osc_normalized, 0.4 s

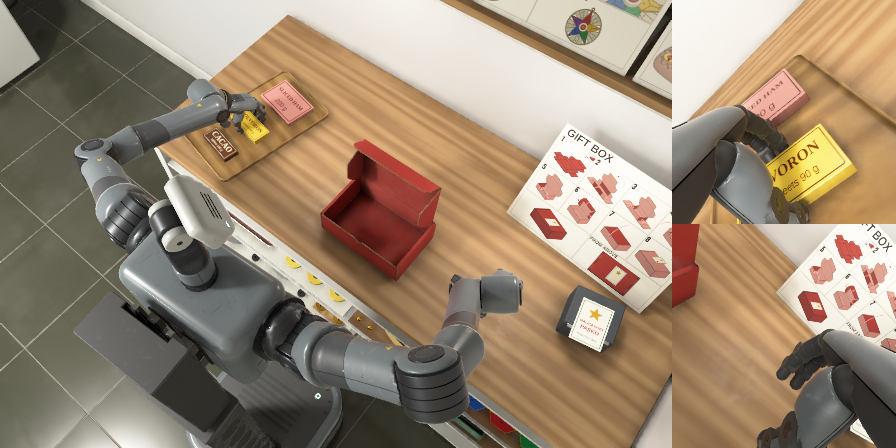R 439 -442 989, -17 0 -98, 98 -1 -17, 55, tips 17 11 124, 27 82 125, 6 83 124, -16 82 121. L 602 431 843, 0 0 -100, -96 28 0, 51, tips 17 -13 124, 27 -80 125, 6 -80 125, -16 -80 121. Base. Camera -131 -463 2245, 37 30 -88, 58 -81 -3

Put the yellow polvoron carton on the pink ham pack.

[0.000, 0.000, 0.000, 0.000, 0.000, 0.000, -0.13, 0.000, 0.000, 0.000, 0.000, 0.000, 0.000, 0.000, 0.000, 0.000, 0.000, 0.000, 0.000, 0.095, -0.027, 0.226, 0.000, 0.000, 0.000, 0.25, -0.001, -0.003, -0.006, 0.000, 0.000, 0.000, 0.000, 0.000, 0.000, 0.000, 0.000, 0.000, 0.000, 0.000, 0.000]
